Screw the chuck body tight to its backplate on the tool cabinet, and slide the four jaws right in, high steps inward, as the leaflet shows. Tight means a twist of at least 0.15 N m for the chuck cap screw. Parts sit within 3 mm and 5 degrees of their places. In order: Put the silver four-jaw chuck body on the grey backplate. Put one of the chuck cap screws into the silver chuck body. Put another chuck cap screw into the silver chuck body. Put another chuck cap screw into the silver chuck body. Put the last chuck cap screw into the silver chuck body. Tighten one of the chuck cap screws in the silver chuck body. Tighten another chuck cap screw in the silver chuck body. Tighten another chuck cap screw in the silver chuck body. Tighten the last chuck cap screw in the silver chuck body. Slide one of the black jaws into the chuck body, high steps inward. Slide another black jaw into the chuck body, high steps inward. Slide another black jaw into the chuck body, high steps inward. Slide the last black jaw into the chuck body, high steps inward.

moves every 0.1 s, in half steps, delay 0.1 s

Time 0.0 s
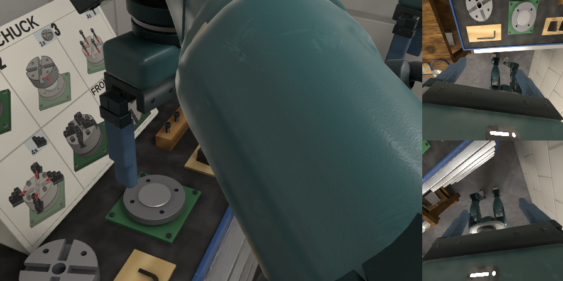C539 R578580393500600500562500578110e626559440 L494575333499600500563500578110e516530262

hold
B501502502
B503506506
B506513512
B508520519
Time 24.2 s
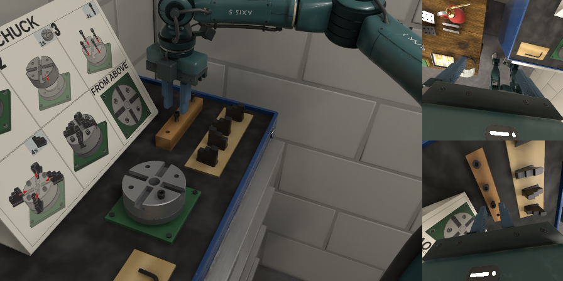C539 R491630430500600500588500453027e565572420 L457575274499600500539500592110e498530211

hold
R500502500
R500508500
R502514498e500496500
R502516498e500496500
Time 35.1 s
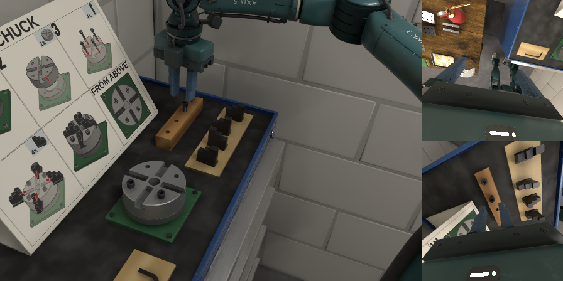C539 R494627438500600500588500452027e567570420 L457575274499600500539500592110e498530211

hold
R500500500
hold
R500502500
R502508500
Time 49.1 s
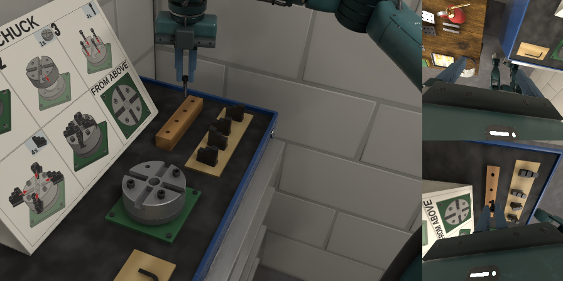C539 R494615432500600501600500505012e568564420 L457575274499600500539500592110e498529211

R474502402500406500500
R472502400500404498500
R472500402500404498500e464492482
R474500402500406500500
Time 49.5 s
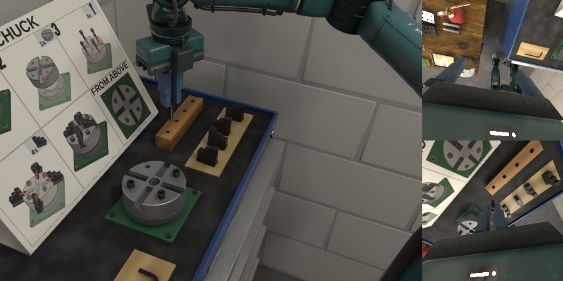C539 R488615411500600501572499569012e564564418 L457575274499600500539500592110e498529211

R474500402498408500500
R477502408498412500500
R478502420500422500500
R484506441500444500500
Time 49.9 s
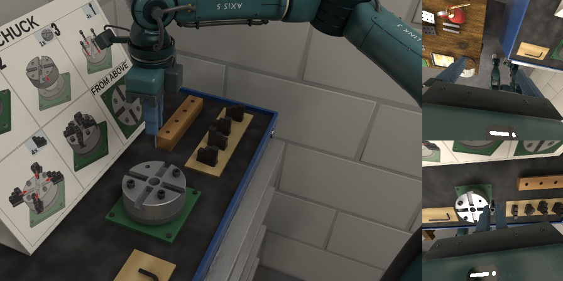C539 R482615391500600501514499599012e555564414 L457575274499600500539500592110e498529211

R490512463500466500500
R494510484500482500500
hold
hold
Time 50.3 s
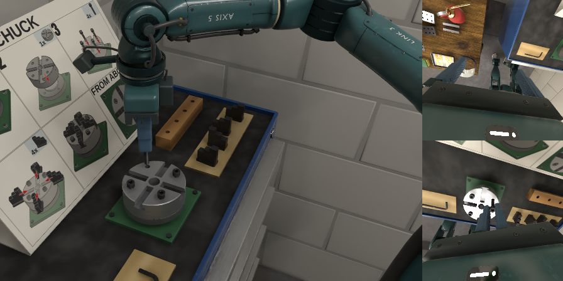C539 R480617384500600501491499600012e550564411 L457575274499600500539500592110e498529211

R502500500
hold
hold
R500502500
R502506502498502500500
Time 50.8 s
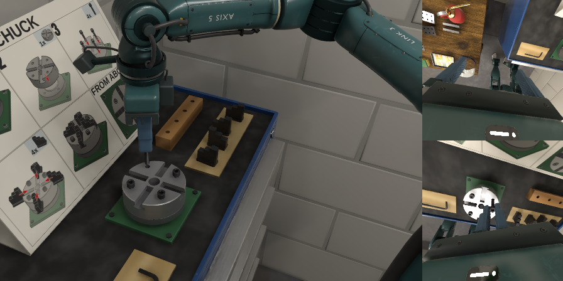C539 R480617384500600501491499600012e551565411 L457575274499600500539500592110e498529211

R502508502
R500510500
R500512498
R500512500
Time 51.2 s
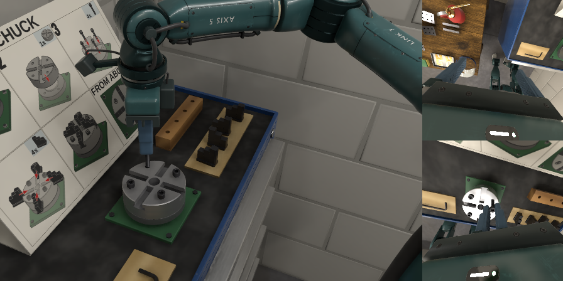C539 R481619385500600500492500600012e551565411 L457575274499600500539500592110e498530211

R500508502
hold
hold
hold
R500508500
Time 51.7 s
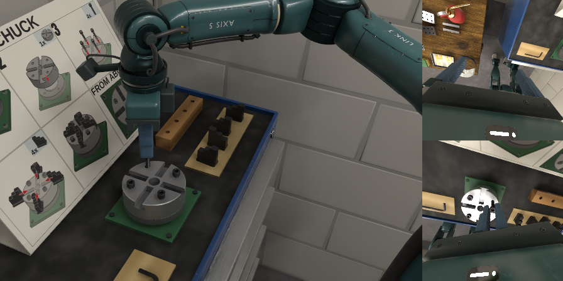C539 R481621385500600500492500600012e551566411 L457575274499600500539500592110e498530211

R500518500
R500524500
R500524500e500502500
R500522500
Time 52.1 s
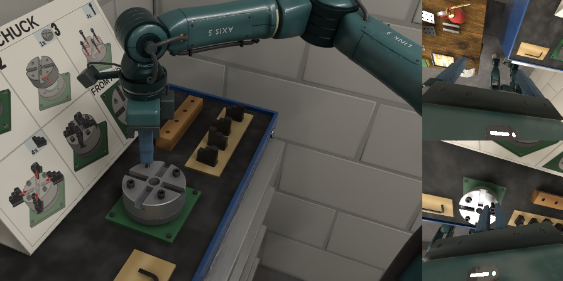C539 R481624385500600500492500600012e551568412 L457575274499600500539500592110e498530211

R500518498500506500500
R500512500500544500500
R500504500500586500500
R500500500500606500500
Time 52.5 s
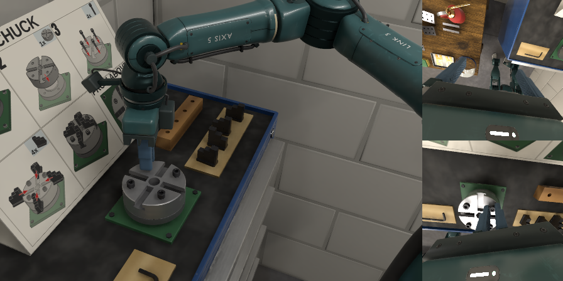C539 R481628385500600500514500599012e551568412 L457575274499600500539500592110e498530211

R500500500500608500500
R500500500500608500500
R500500500500608500500e500488498
R500500500500610500500
